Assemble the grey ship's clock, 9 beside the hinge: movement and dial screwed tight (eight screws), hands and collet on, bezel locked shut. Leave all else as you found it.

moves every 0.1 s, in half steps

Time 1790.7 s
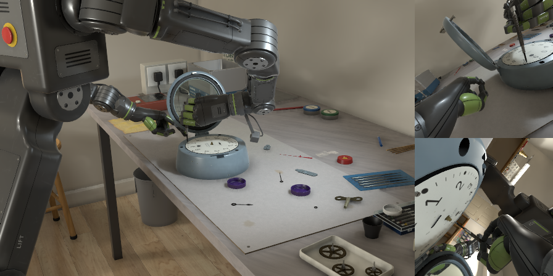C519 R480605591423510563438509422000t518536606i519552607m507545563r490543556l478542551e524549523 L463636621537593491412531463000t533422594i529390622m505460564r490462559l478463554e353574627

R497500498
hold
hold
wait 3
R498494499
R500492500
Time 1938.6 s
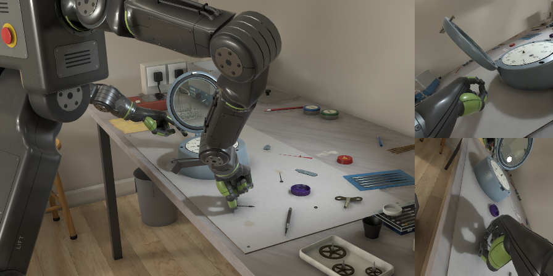C519 R512643521525597498508500600000t518542605i519556606m507544566r490542559l478541554e514538452 L463636621537593491412531463000t533422594i529390622m505460564r490462559l478463554e353574627

hold
Rt500498501i500501501m500500503r500499502l501499502
Rt499501501i500497501m499499508r500498507l501499506
Rt500494501i500502501m500500504r500499504l500499503
Ri500503501m500500502r500500502l500500502
Ri499504500m500500502r500500502l500500501
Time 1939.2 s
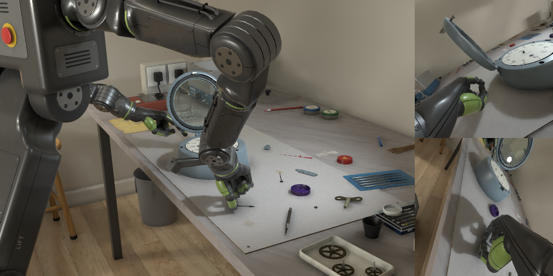C519 R512643521525597498508500600000t518538606i519557607m506544571r490540564l478539558e514538452 L463636621537593491412531463000t533422594i529390622m505460564r490462559l478463554e353574627

Ri499503501m500500502
Ri499503501m500500502
hold
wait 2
Rt499497500i499504500
Rt500497500
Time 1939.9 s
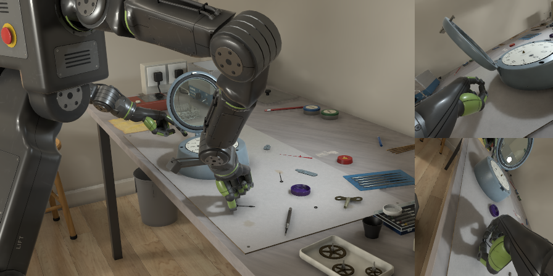C519 R512643521525597498508500600002t518535606i518560608m506543574r490540566l478539559e514538452 L463636621537593491412531463000t533422594i529390622m505460564r490462559l478463554e353574627

Ri499504501
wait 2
Ri500501501
hold
Ri500500501
hold
Rt500498500i499503500
Rt500496500i499504500
Ri499505500
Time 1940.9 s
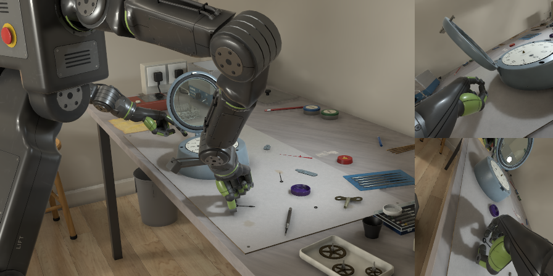C519 R512643521525597498508500600009t518530606i518565607m506543574r490540566l478539559e514538452 L463636621537593491412531463000t533422594i529390622m505460564r490462559l478463554e353574627

Ri499503501
hold
hold
hold
hold
Ri500500501
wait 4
Re492504490
hold
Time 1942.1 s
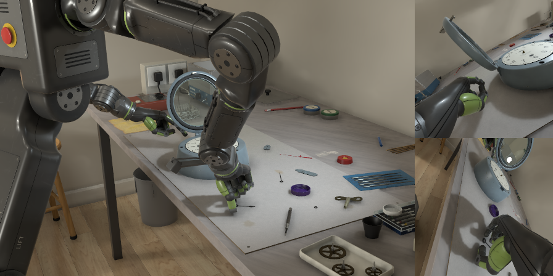C519 R512643521525597498508500600011t518529606i517566608m506543574r490540566l478539559e513538451 L463636621537593491412531463000t533422594i529390622m505460564r490462559l478463554e353574627

Ri499500500e487508487
Ri500499500e486510486
Rt500504500i501495500e487508487
R498494499506500502500t500505500
R499490497512500508500i501495500
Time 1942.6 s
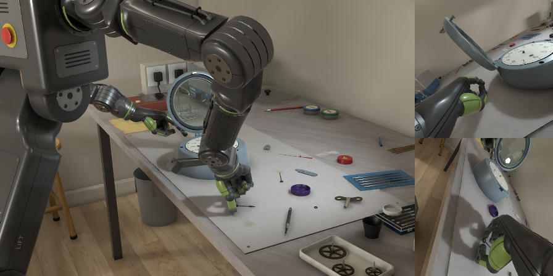C519 R512642521523597501508497600005t518532606i518561608m506543574r490540566l478539559e511539448 L463636621537593491412531463000t533422594i529390622m505460564r490462559l478463554e353574627

R501490498511500517500i500498500
R503492499508498524500t500498500i500498499
R503494502506498531500t500504497i501493496m500500498r500500498l501500499
R504498501504498534500t500500499i500498499m499500500r501500500l501500500
R506498499504498534500t500505498i500496498m500500499r500500499l500500499
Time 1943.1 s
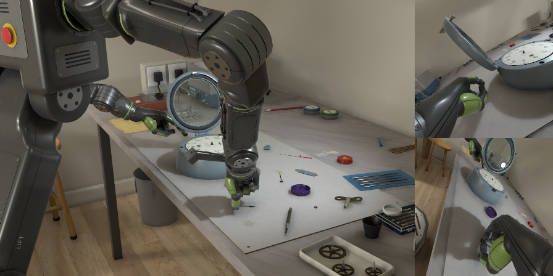C519 R512641522497600507508493599000t518535605i519556606m506543573r490540565l479539559e510537446 L464636621537593491412531463000t533422594i529390622m505460564r490462559l478463554e353574627

R506496499503498536500t499499502i499504502m500500501r500500501l500500501
R503496499503498536500
R503498502502498533500t500498502
R501498503503498521500
hold
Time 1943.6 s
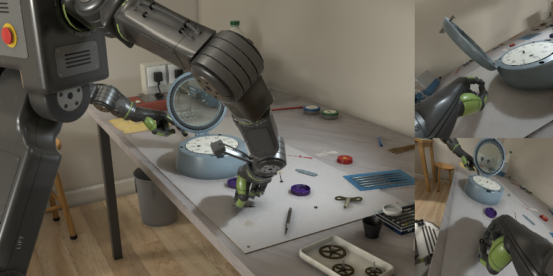C519 R513641522471595510508493599002t518534607i518560608m506543574r490540566l479539560e506544445 L464636621537593491412531463000t533422594i529390622m505460564r490462559l478463554e353574627

hold
hold
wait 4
R495500504t500498499i500502500
R494500506
R494502506t500498500
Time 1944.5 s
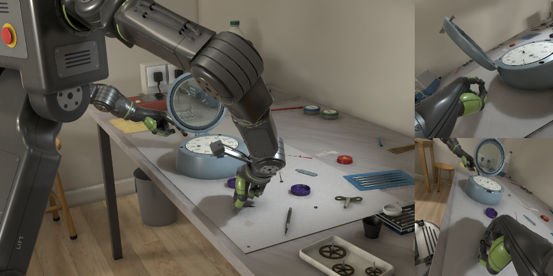C519 R512641522471595510508492599004t518533606i518561608m506543574r490540566l479539560e506545445 L463636621537593491412531463000t533422594i529390622m505460564r490462559l478463554e353574627

R494504501
R497502501
hold
R497498501
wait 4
R498500499
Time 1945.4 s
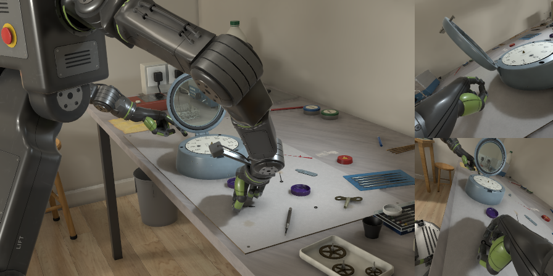C519 R512642523471595510508492599005t518532606i518562608m506543574r490540566l479539560e506546446 L463636621537593491412531463000t533422594i529390622m505460564r490462559l478463554e353574627

hold
R497500501
R497500501
hold
R498500499
R498502499
